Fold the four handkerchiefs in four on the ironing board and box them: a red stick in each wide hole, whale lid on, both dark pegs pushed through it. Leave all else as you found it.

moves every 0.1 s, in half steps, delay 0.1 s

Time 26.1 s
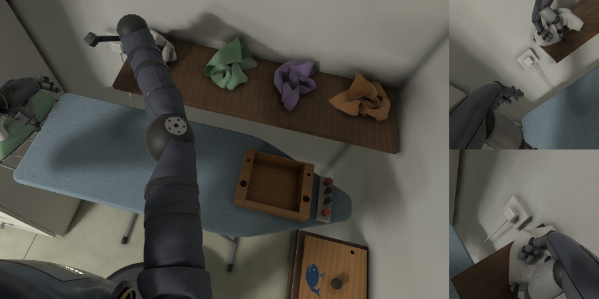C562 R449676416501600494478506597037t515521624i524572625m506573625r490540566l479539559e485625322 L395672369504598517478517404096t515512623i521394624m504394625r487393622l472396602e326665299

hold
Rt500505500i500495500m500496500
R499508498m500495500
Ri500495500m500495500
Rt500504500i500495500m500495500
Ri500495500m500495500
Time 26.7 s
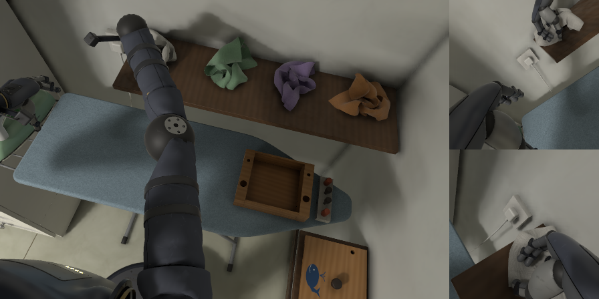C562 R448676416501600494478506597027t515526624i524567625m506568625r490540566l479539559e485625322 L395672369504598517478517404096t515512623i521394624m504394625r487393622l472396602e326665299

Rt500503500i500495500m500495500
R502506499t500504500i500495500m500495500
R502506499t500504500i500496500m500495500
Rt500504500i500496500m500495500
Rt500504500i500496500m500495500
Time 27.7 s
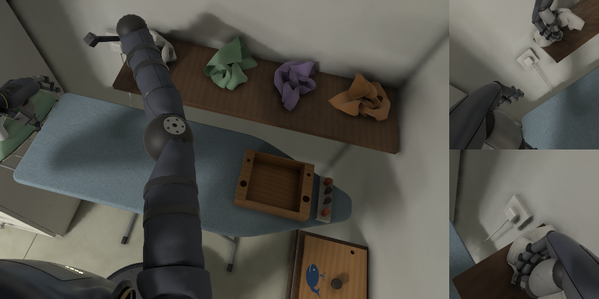C562 R448677415501600493477507597001t515536624i524553625m506552625r490540566l479539559e485625322 L395672369504598517478517404096t515512623i521394624m504394625r487393622l472396602e326665299

Rt500505500i500497500m500495500
R502508499t500506500i500496500m500496500
R502508499t500508500i500495499
Rt500509497i499497499m500497498r500500499
Rt502527489i496488495m498488494r500500497l500500498
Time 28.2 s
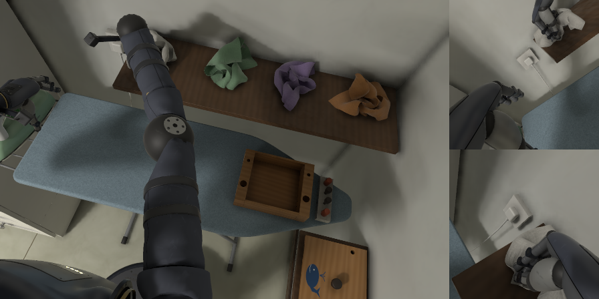C562 R448676415501600493477507597000t515538626i525551626m507548626r490540566l479539559e485625322 L395672369504598517478517404096t515512623i521394624m504394625r487393622l472396602e326665299

Rt505542477i493480490m497481488
Rt507549471i493478489m496478486r500500497l501500497
Rm496479485r500500497
R503506501i493479489r500500497l501500498
Rr500500497l500500498
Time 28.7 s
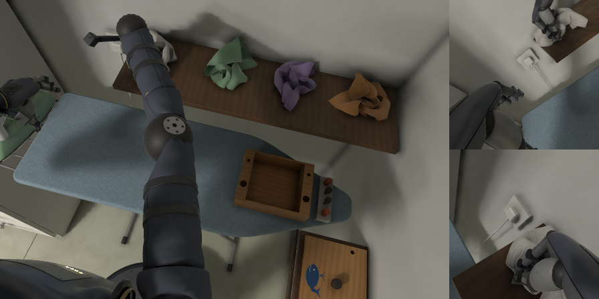C562 R448676415501600493477507597000t514538626i523548625m506547626r490540562l479539556e484625322 L395672369504598517478517404096t515512623i521394624m504394625r487393622l472396602e326665299

R503508501r500500497l500500498
Rl500500498
Rr500501497l500501498
Rl500501498
Rl500501498
Rr499501499
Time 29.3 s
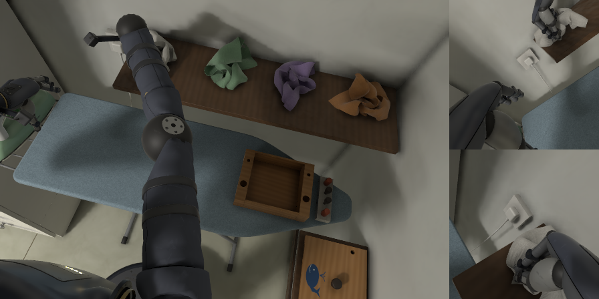C562 R448676415501600493477507597000t514538626i523547625m506547626r490541557l479541552e484625322 L395672369504598517478517404096t515512623i521394624m504394625r487393622l472396602e326665299

Rl500501499
Rr500501499
Rr500501499
hold
Rr500501499
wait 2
R503494501503500501500
R504486499
R504476494507500502500e553494504
R505466490510500503500e563484504
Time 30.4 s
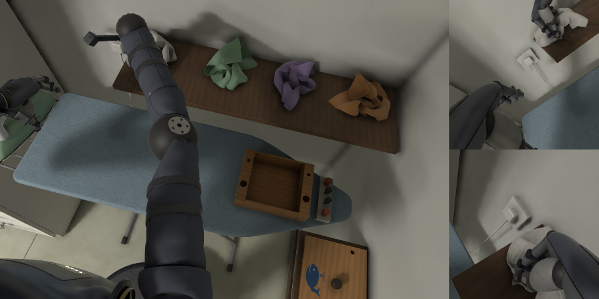C562 R448675415501600495477505597000t514538626i523547625m506548626r490543556l478542551e491625322 L395672370504598517478517404096t515512623i521394624m504394625r487393622l472396602e326665299

R505462485510500503500e560480501
R504460483510500503500e558480495
R504460482512500504500
R506462481512500504500
R506464476511500502500
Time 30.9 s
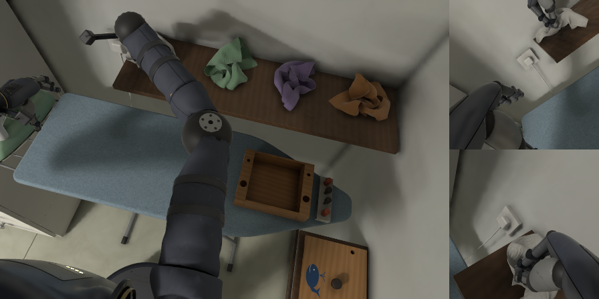C562 R449664412498600506478494597000t514538626i523547625m506548626r490543556l478542551e507620321 L395672369504598517478517404096t515512623i521394624m504394625r487393622l472396602e326665299

R507466472510500503500
R507470474510498503500
R505474479508498504500
R503482484505500502500
R502490489504500500500
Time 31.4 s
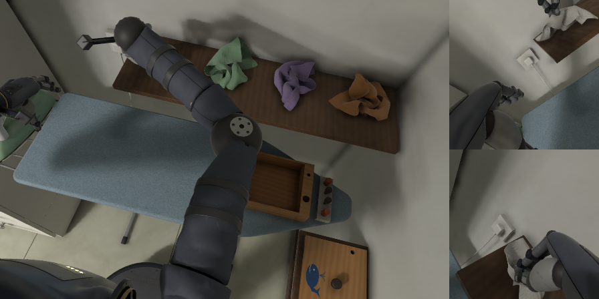C562 R451656406496599515477484596000t514538626i523547625m506548626r490543556l478542551e517618319 L395672369504598517478517404096t515512623i521394624m504394625r487393622l472396602e326665299

R502496493
hold
hold
hold
R499486496
R498472490503498501500
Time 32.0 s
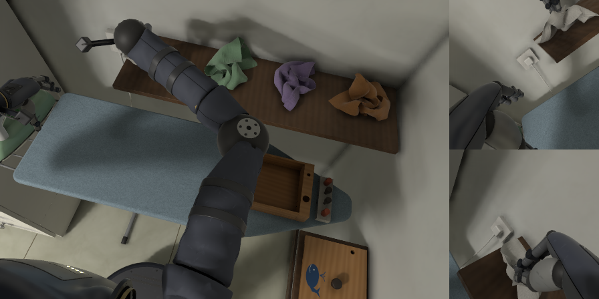C562 R451655404496599517477483596000t514538626i523547625m506548626r490543556l478542551e519618318 L395672369504598517478517404096t515512623i521394624m504394625r487393622l472396602e326665299

R500462483505496502500e519478493
R502454478507494502500
R507448472507494502500
R507448467508494504500
R508448465510494503500
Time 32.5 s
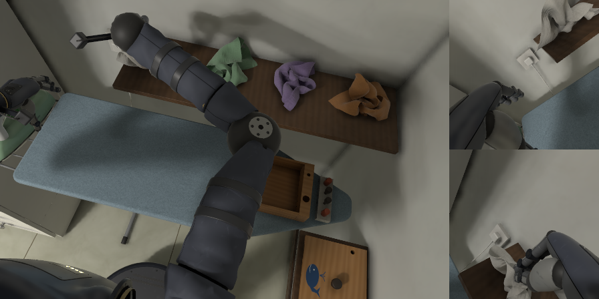C562 R452643399493597522474477594000t514538626i523547625m506548626r490543556l478542551e526613316 L395672369504598517478517404096t515512623i521394624m504394625r487393622l472396602e326665299

R509450462510492503500
R511456455508492504500
R514462452508490504500
R519468448507490502500
R521470447505490502500e545490471
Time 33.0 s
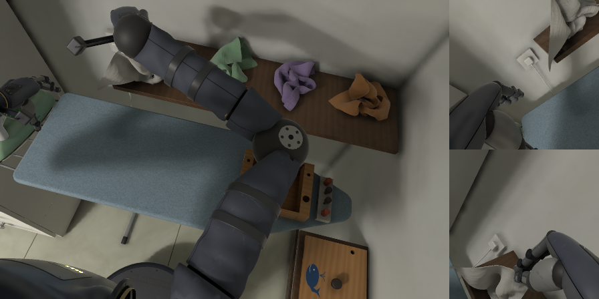C562 R455631388488595530467468589000t514538626i523547625m506548626r490543556l478542551e537610309 L395672369504598517478517404096t515512623i521394624m504394625r487393622l472396602e326665299

R523476447503488503500e549488465
R525480446503488501500e548494463
R527486445504490500500
R526490443505490502500
R523500442503490501500
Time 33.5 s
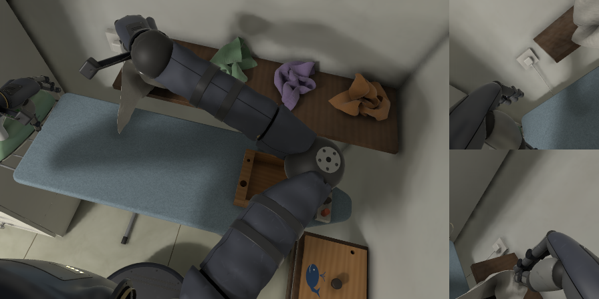C562 R461625373484593533459463584000t514537626i523547625m506548626r490543556l478542551e550610299 L395672369504598517478517404096t515512623i521394624m504394625r487393622l472396602e326665299

R523512442500490500500
R521522447498492501500
R520528452498492501500
R516530458498492501500
R513530465
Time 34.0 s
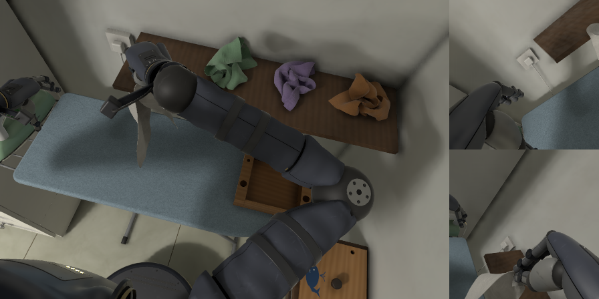C562 R467630358481593532453462580000t514538626i523547625m506548626r490543556l478542551e560614289 L395672369504598517478517404096t515512623i521394624m504394625r487393622l472396602e326665299

R508524476500496500500
R505518485
R504510492
hold
hold
